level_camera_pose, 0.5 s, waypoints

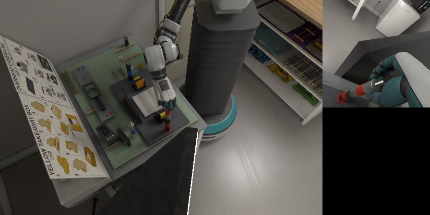R 22 876 560, 0 100 0, 41 0 -91, 18, tips 15 30 124, 23 63 125, 6 63 125, -10 41 58, -21 40 53. Base. Camera 1948, -1 85 53, 100 1 0
R506719390500600500541500409018t500500500i500500500m500500500r500500500l500500500 B500500500

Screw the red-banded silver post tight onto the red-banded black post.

R506719390500600500437500422004t503512496i499496499m500496499r499501498l500501498
